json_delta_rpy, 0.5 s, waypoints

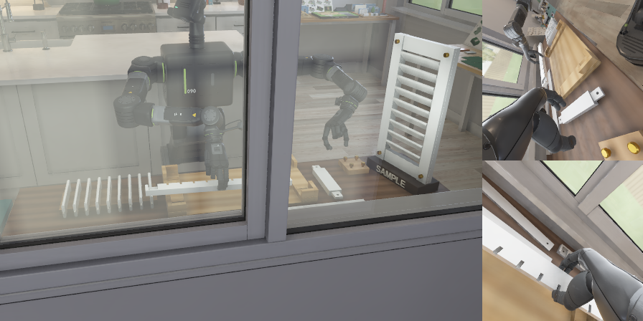R 593 -43 885, 0 -4 -100, 100 -6 0, 37, tips 15 21 124, 23 73 125, 6 73 125, -10 43 56, -22 42 51. L 461 458 908, 42 5 -91, -11 99 0, 61, tips 15 -9 124, 24 -85 126, 6 -85 125, -10 -40 66, -22 -39 60. Base. Camera 1927 -368 1653, -86 26 -45, 28 96 1

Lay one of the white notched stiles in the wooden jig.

{"right": {"position": {"x": -11.1, "y": 78.7, "z": -14.6}, "rotation": {"roll": -0.5, "pitch": -0.2, "yaw": 0.0}, "grip": 0.23, "thumb": {"thumb_x": 4.5, "thumb_y": 40.9, "thumb_z": -16.2}, "index": {"index_x": -2.1, "index_y": -22.5, "index_z": -6.9}, "middle": {"middle_x": -0.5, "middle_y": -19.9, "middle_z": -7.2}, "ring": {"ring_x": -0.1, "ring_y": 0.2, "ring_z": -0.1}, "little": {"little_x": 0.3, "little_y": 0.0, "little_z": 0.0}}, "left": {"position": {"x": 0.0, "y": 0.3, "z": 0.4}, "rotation": {"roll": 0.1, "pitch": -0.1, "yaw": 0.0}, "grip": 0.64, "thumb": {"thumb_x": 0.1, "thumb_y": 0.3, "thumb_z": 0.0}, "index": {"index_x": 0.1, "index_y": -0.2, "index_z": 0.0}, "middle": {"middle_x": -0.1, "middle_y": -0.5, "middle_z": 0.0}, "ring": {"ring_x": 0.1, "ring_y": -0.2, "ring_z": -0.4}, "little": {"little_x": 0.8, "little_y": -0.3, "little_z": -0.5}}, "base": {"forward": -0.1, "left": 0.1, "turn_left": 0.0}}
